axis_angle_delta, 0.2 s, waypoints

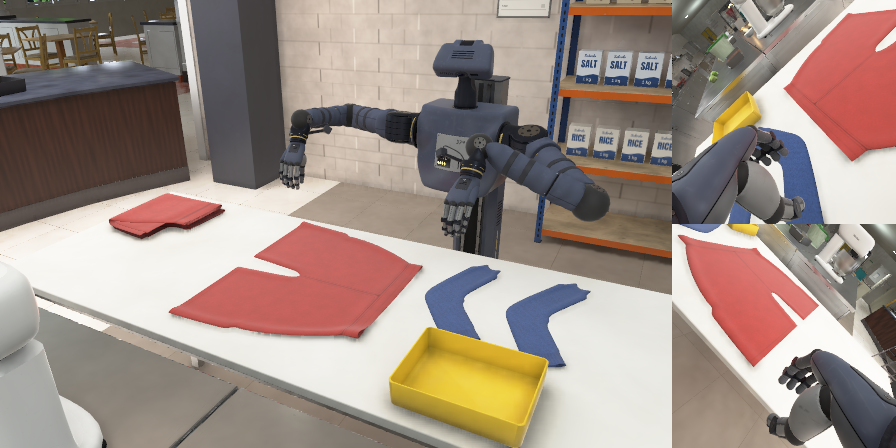R 346 -466 117, -1 0 -100, 93 36 -1, 41, tips 15 19 124, 21 75 125, 4 75 125, -12 76 122, -28 78 109. L 446 175 147, 0 0 -100, -100 -4 0, 57, tips 15 -10 124, 21 -82 126, 4 -83 125, -12 -83 122, -27 -86 109. Base. Camera 1731 788 783, -72 -57 -41, -61 79 -4

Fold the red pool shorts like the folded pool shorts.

right position: 2.1 2.6 -0.7; rotation: 0.05 -0.06 -1.00 2.6; gripper: 4.2; thumb: 0.0 -0.1 0.0; index: 0.0 0.1 0.0; middle: 0.0 0.0 0.0; ring: 0.0 0.0 0.0; little: 0.0 0.0 0.0
left position: 1.2 -2.8 -1.2; rotation: -0.42 -0.24 0.87 1.0; gripper: 5.0; thumb: 0.0 -1.1 -0.1; index: 0.0 0.4 0.0; middle: 0.0 0.3 0.0; ring: 0.0 0.5 0.0; little: 0.0 0.5 0.0
